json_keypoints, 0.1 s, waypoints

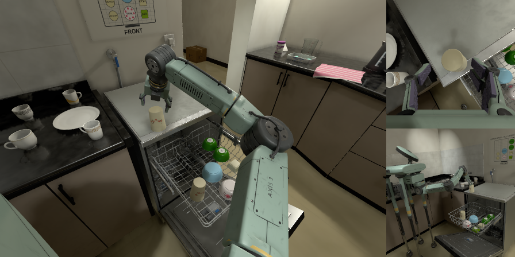R 662 497 984, 23 45 -86, 56 -79 -27, 86. Base. Head 32 39. Camera 229 45 1344, 66 41 -63, 52 -85 0
{"arm": {"points": [635.2, 442.6, 1087.7, 632.6, 538.7, 998.4, 692.0, 455.1, 970.1]}, "base": [0.0, 0.0, 0.000], "head": [0.550, 0.679]}

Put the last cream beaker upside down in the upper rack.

{"arm": {"points": [638.0, 464.4, 1095.3, 625.9, 538.3, 987.5, 702.4, 464.8, 981.0]}, "base": [0.0, 0.2, 0.000], "head": [0.554, 0.676]}
